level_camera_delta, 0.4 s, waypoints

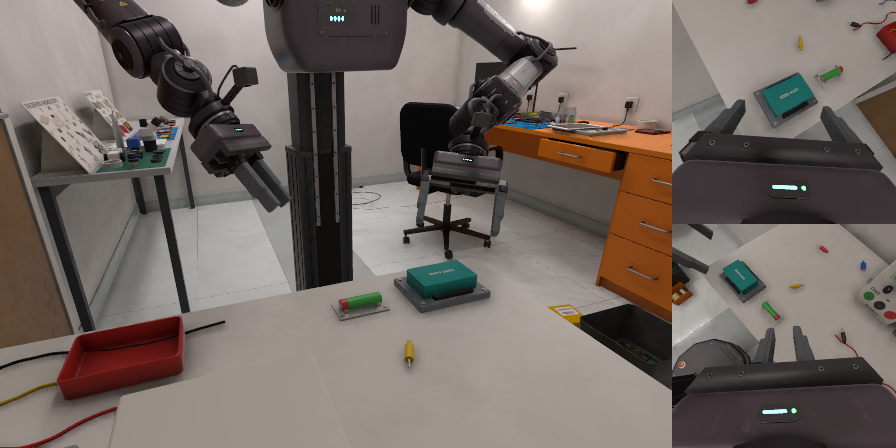R -90 170 531, 61 73 -31, -33 -12 -94, 25. L 195 243 611, -27 70 -66, -95 -10 28, 110. Base. Camera 343, -1 37 93, 100 3 0

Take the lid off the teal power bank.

R574559466512471509500 L470516483513452492500 B500500500
